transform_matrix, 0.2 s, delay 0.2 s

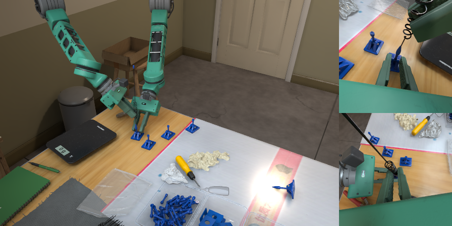R 418 -55 823, 40 55 -74, 82 -57 3, 12. L 414 -55 742, 59 -57 -57, -69 -72 0, 21. Base. Camera 1308 -334 1462, -75 35 -56, 42 91 0
right matrix: 0.400 0.824 0.401 0.418 0.618 -0.566 0.546 -0.055 0.677 0.030 -0.735 0.823; gripper: 0.012
left matrix: 0.412 -0.691 0.594 0.414 -0.393 -0.722 -0.569 -0.055 0.822 0.001 -0.569 0.742; gripper: 0.021
base: 0.000 0.000 0.000

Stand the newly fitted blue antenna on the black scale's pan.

right matrix: 0.408 0.831 0.378 0.411 0.619 -0.556 0.555 -0.052 0.671 0.007 -0.741 0.818; gripper: 0.000
left matrix: 0.414 -0.691 0.593 0.413 -0.394 -0.723 -0.567 -0.054 0.821 0.001 -0.572 0.740; gripper: 0.000
